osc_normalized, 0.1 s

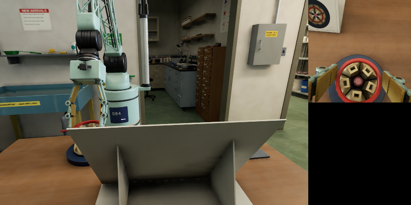R 625 -80 137, 41 -6 -91, -14 -99 0, 103. Camera 1265 103 399, -95 12 -29, 13 99 -2

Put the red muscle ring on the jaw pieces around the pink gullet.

[0.002, 0.000, -0.032, 0.000, 0.000, 0.000, -0.03]
